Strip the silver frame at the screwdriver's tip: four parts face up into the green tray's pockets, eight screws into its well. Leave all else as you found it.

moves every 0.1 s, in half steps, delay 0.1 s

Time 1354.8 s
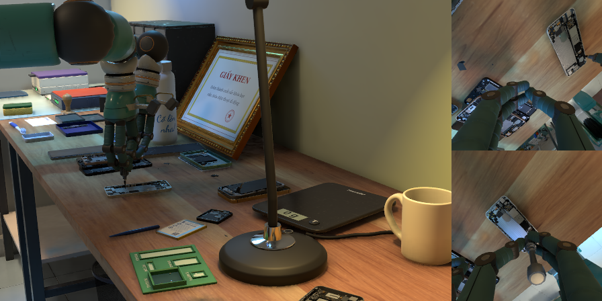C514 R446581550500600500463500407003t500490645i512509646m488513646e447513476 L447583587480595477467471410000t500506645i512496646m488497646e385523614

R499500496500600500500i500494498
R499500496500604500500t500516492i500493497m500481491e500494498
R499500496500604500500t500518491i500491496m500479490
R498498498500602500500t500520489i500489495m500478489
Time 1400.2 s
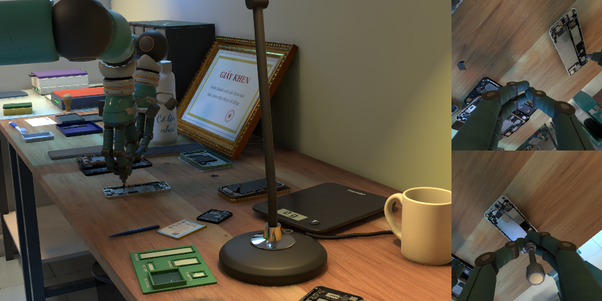C514 R446584549500600500469500405003t500491645i512509646m488513645e447512475 L447583587480595477467471410000t500506645i512496646m488497646e385523614

hold
hold
hold
hold
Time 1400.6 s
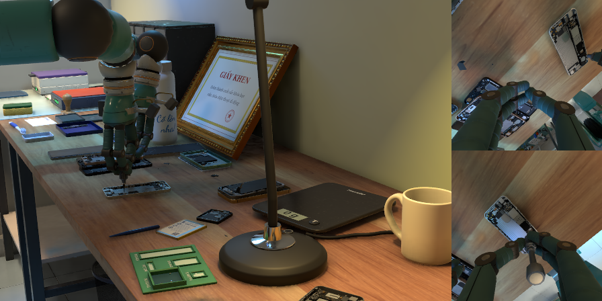C514 R446584549500600500469500405003t500491645i512509646m488513645e447512475 L447583587480595477467471410000t500506645i512496646m488497646e385523614

R500500500
R500494500
R500488500
R500482500500508500500t500515492i500494497m500482492
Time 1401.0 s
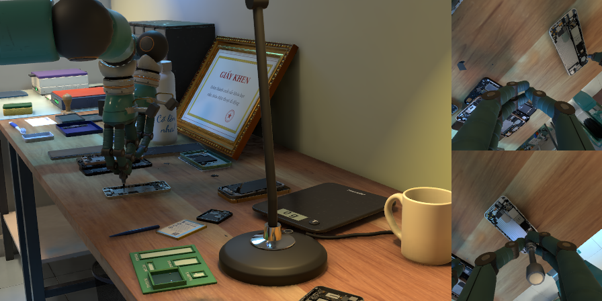C514 R446583549500600500468500405003t500491645i512509646m488513645e447511475 L447583587480595477467471410000t500506645i512496646m488497646e385523614

R500486498500542500500t500514493m500483493
R499494496500580500500
R499500496500600500500e500492500
R499500496500604500500t500517492i500492497m500481492
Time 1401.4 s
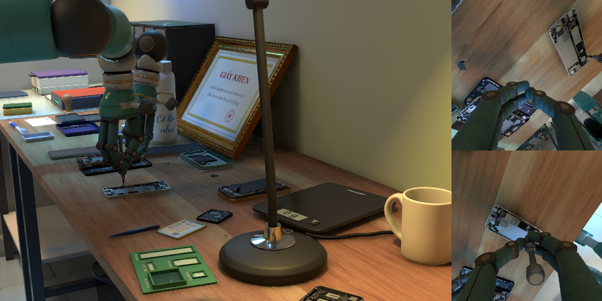C514 R446581548500600500427500431004t500490645i512509646m488513646e447510475 L447583587480595477467471410000t500506645i512496646m488497646e385523614

R499500496500604500500t500519490i500490496m500480491
R498500498500604500500t500521489i500489495m500478490
R498500498500604500500e500496498
R496500499500602500500
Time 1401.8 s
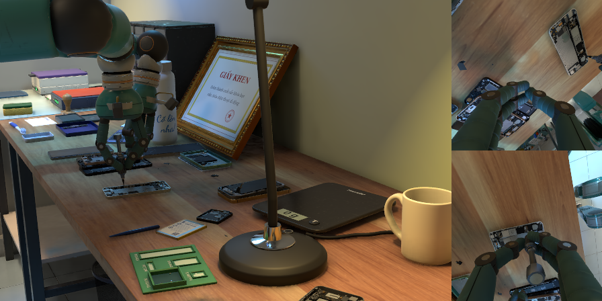C514 R446581547500600500400500501003t500491645i512509646m488513646e447509474 L447583587480595477467471410000t500506645i512496646m488497646e385523614

R496500499500604500500
R496500499500604500500e500494500
R496500501500604500500
R496498503500604500500
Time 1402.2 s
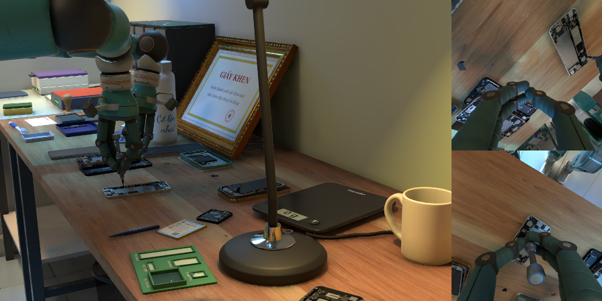C514 R445581547500600499428500570003t500491645i512509646m488513646e447509474 L447583587480595477467471410000t500506645i512496646m488497646e385523614

R496500503500604500500
R496500503500602500500e499494504
R496500503500602500500
R499500504502596500500
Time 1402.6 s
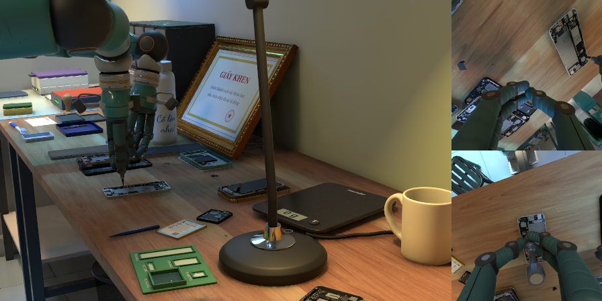C514 R444581548500600499486500599003t500491645i512509646m488513646e447508475 L447583587480595477467471410000t500506645i512496646m488497646e385523614

R498502502500562500500
R500500500500524500500
Rt500518491i500491496m500480491
R500500500t500514494i500494498m500483493
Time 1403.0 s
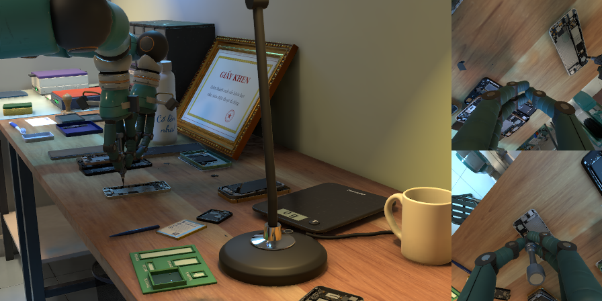C514 R444581548500600500524500597003t500491645i512509646m488513646e447508475 L447583587480595477467471410000t500506645i512496646m488497646e385523614

hold
Rt500514493
hold
hold
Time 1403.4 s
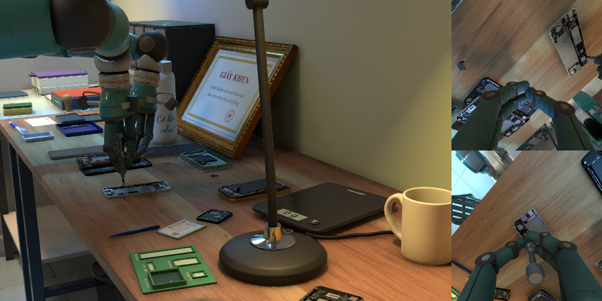C514 R444581548500600500524500597004t500490645i512509646m488513646e447508475 L447583587480595477467471410000t500506645i512496646m488497646e385523614

hold
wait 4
R500500502500542500500e499490506
R501500504500586500500
R501498504500604500500t500515492i500493497m500482492
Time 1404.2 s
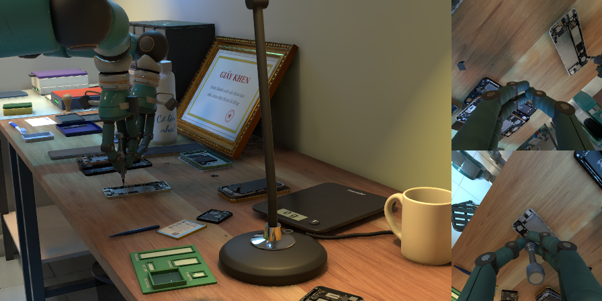C514 R444581549499600500551501586004t500490645i512509646m488513646e447507476 L447583587480595477467471410000t500506645i512496646m488497646e385523614

R501498504500604500500t500518491i500491496m500480491
R501500504500606500500t500520489i500489495m500479490
R503500504500606498500m500478490e499492504
R504500501500604498500t500520489
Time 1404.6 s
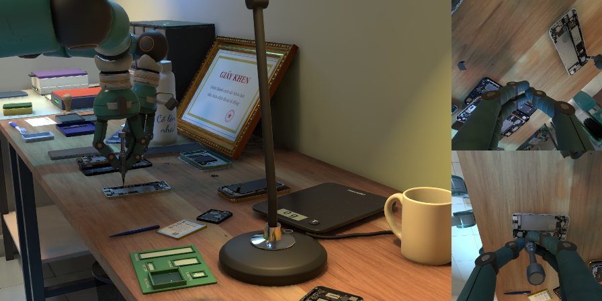C514 R444581549499600500594501534003t500491645i512509646m488513646e447508476 L447583587480595477467471410000t500506645i512496646m488497646e385523614

R504500501500604500500
R504502501502604500500e500498500
R504500501502604500500
R504498499500606500500e499490504
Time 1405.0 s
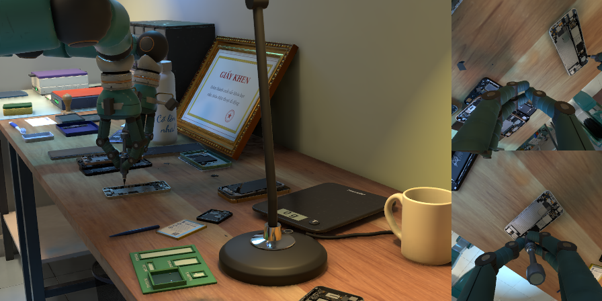C514 R445581550500600500587500451003t500491645i512509646m488513646e447506477 L447583587480595477467471410000t500506645i512496646m488497646e385523614

R504500499500598500500
R502504500500562500500
R500510498
R500512498500504500500t500518491i500491496m500480491
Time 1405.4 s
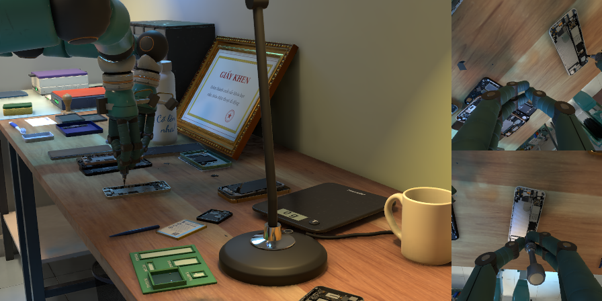C514 R446582549500600500555500417003t500491645i512509646m488513646e447506477 L447583587480595477467471410000t500506645i512496646m488497646e385523614

R500510500t500514494i500494498m500483493
R500506500
R500504500t500514493
R500504500i500494497
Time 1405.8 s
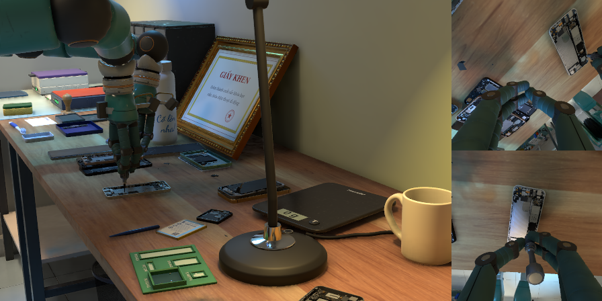C514 R446584549500600500555500417004t500490645i512509646m488513646e447507477 L447583587480595477467471410000t500506645i512496646m488497646e385523614

R500504500
hold
Rt500516492i500492497m500481492
Rt500518491i500490496m500479491
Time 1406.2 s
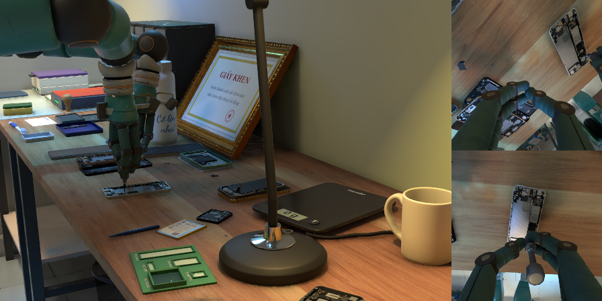C514 R446584549500600500555500417004t500491645i512509646m488513646e447507477 L447583587480595477467471410000t500506645i512496646m488497646e385523614

Rt500521489i500489495m500478490
hold
hold
Rt500520489
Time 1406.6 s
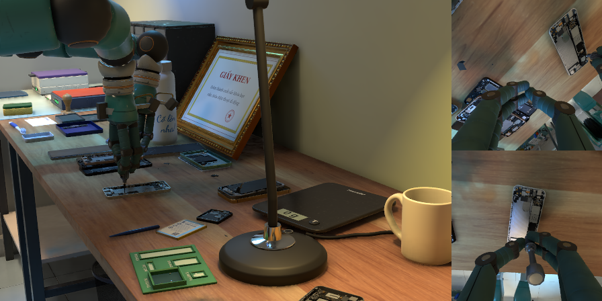C514 R446584549500600500555500417003t500491645i512509646m488513646e447507477 L447583587480595477467471410000t500506645i512496646m488497646e385523614

hold
hold
hold
hold
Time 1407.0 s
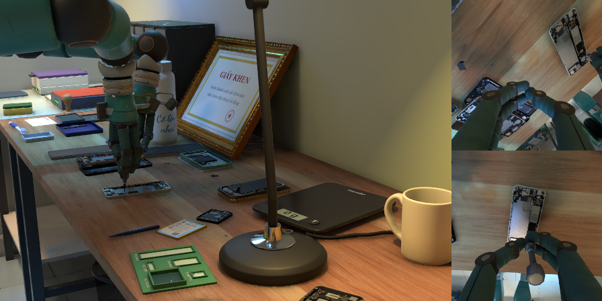C514 R446584549500600500555500417003t500491645i512509646m488513646e447507477 L447583587480595477467471410000t500506645i512496646m488497646e385523614

hold
hold
hold
R500500500
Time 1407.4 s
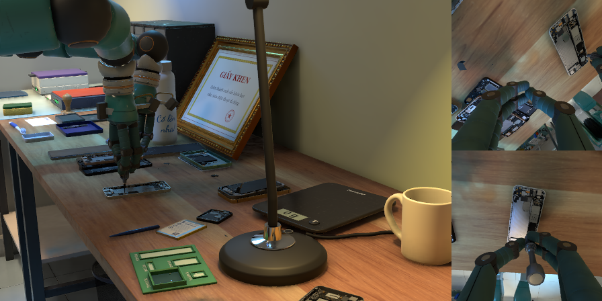C514 R446584549500600500555500417003t500491645i512509646m488513646e447507477 L447583587480595477467471410000t500506645i512496646m488497646e385523614

R500498500
R500498500
Rt500515493i500494498m500482492
R500500500t500514493i500495498m500483492
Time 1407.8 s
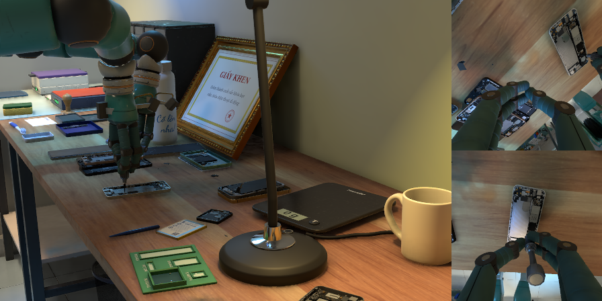C514 R446584549500600500555500417003t500491645i512509646m488513646e447507477 L447583587480595477467471410000t500506645i512496646m488497646e385523614

R500502500
R500504500
hold
R500504498t500515492i500493497m500482492
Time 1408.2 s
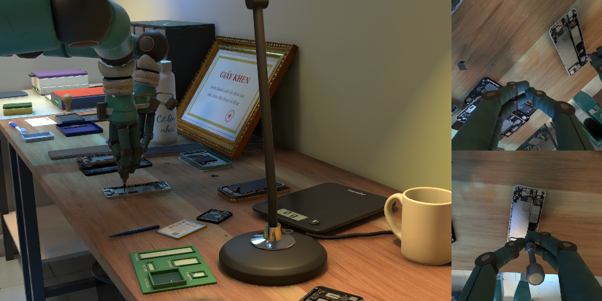C514 R446584549500600500555500417004t500490645i512509646m488513646e447507477 L447583587480595477467471410000t500506645i512496646m488497646e385523614

Rt500517491i500491496m500480491
Rt500520490i500490496m500479490
Rt500521489i500489495m500478489
hold
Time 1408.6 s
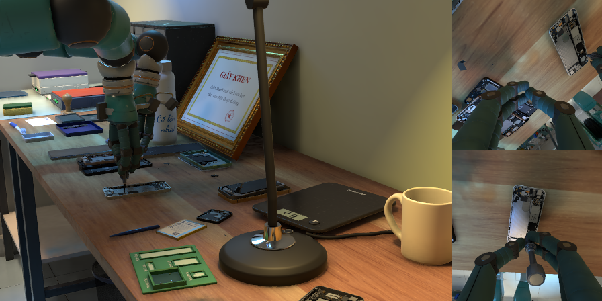C514 R446584549500600500555500417003t500491645i512509646m488513645e447507477 L447583587480595477467471410000t500506645i512496646m488497646e385523614

Rt500520489
hold
hold
hold
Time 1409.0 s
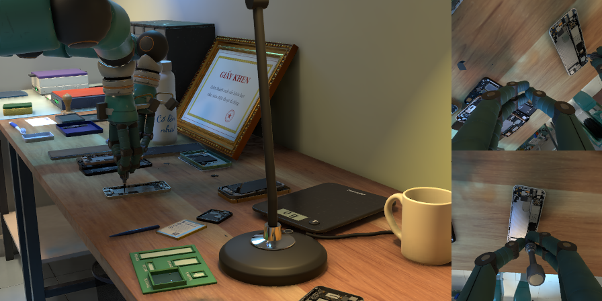C514 R446584549500600500555500417003t500491645i512509646m488513645e447507477 L447583587480595477467471410000t500506645i512496646m488497646e385523614

hold
hold
hold
hold
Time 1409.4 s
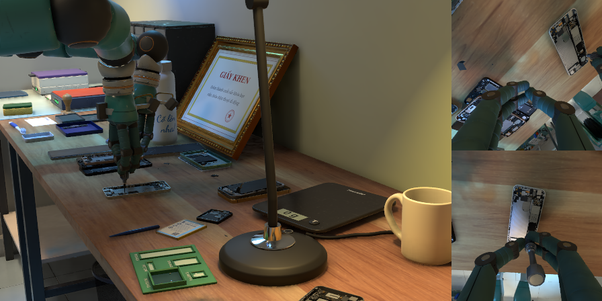C514 R446584549500600500555500417003t500491645i512509646m488513645e447507477 L447583587480595477467471410000t500506645i512496646m488497646e385523614

hold
R500500500
R500498500
Rt500518491i500492497m500480491
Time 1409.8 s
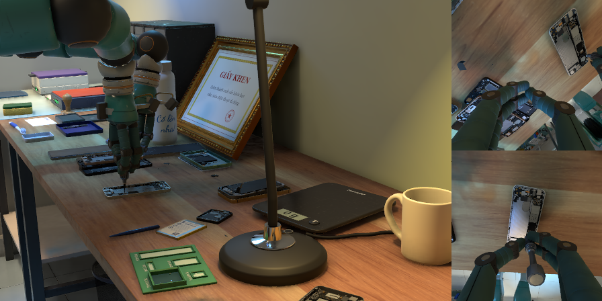C514 R446584549500600500555500417003t500491645i512509646m488513645e447507477 L447583587480595477467471410000t500506645i512496646m488497646e385523614

Rt500514493i500495498m500483492
R498500500
R500502500
R500504500m500483493
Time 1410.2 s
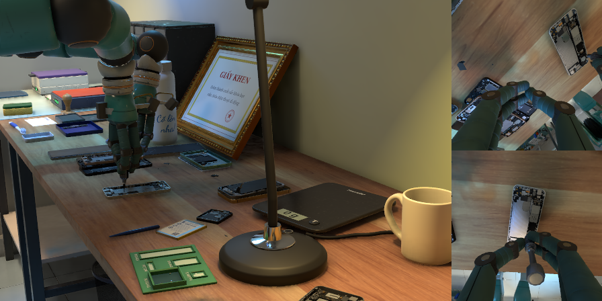C514 R445584549500600500555500417004t500490645i512509646m488513645e447507477 L447583587480595477467471410000t500506645i512496646m488497646e385523614

R500504500
Rt500515492i500494497m500482492
Rt500518491i500492496m500480491
Rt500520490i500490496m500479490
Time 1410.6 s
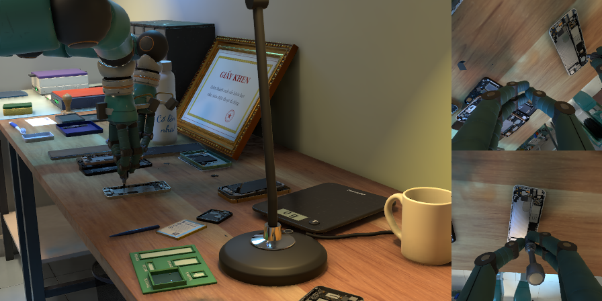C514 R445584549500600500555500417003t500490645i512509646m488513645e447507477 L447583587480595477467471410000t500506645i512496646m488497646e385523614

Rt500520489m500478489
hold
hold
hold
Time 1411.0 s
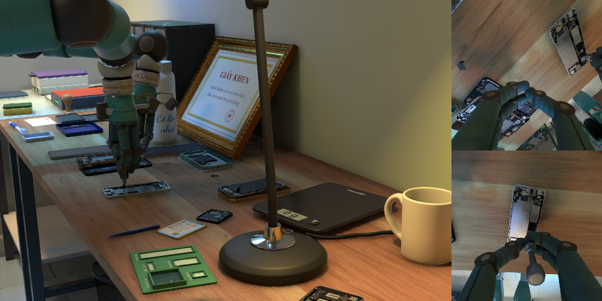C514 R445584549500600500555500417003t500491645i512509646m488513645e447507477 L447583587480595477467471410000t500506645i512496646m488497646e385523614

hold
hold
hold
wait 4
R500500500
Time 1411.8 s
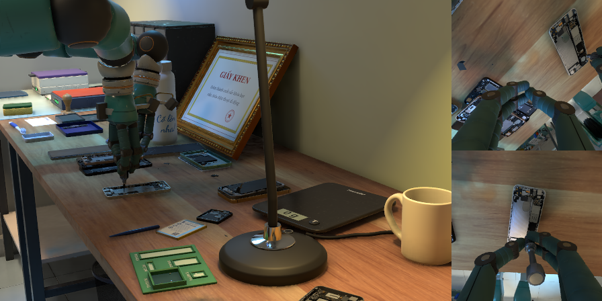C514 R445584549500600500555500417003t500491645i512509646m488513645e447507477 L447583587480595477467471410000t500506645i512496646m488497646e385523614

R500498500
Rt500518491i500492497m500480491
Rt500514494i500495498m500483493
R500500498
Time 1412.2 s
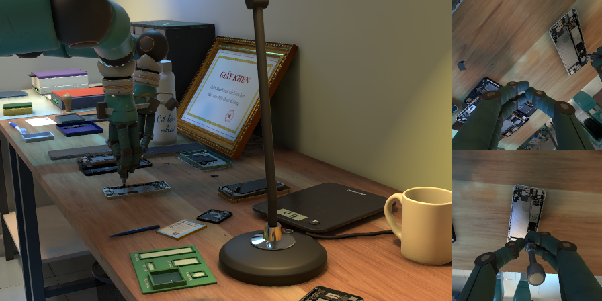C514 R445584549500600500555500417004t500490645i512509646m488513645e447507477 L447583587480595477467471410000t500506645i512496646m488497646e385523614

R500502498
R500504500
R500504500
R500504500t500516492i500494497m500482492
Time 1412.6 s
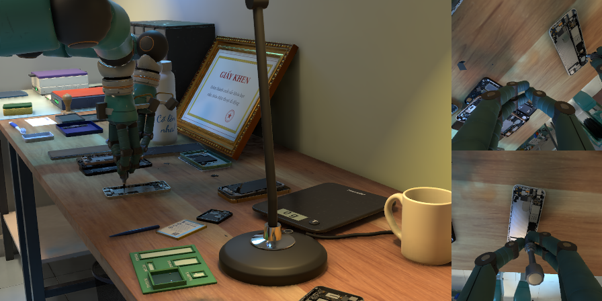C514 R445584549500600500555500417004t500490645i512509646m488513646e447507477 L447583587480595477467471410000t500506645i512496646m488497646e385523614

Rt500518491i500492497m500480491
Rt500520490i500490496m500479490
Rt500521489m500478490
R500504500m500478489
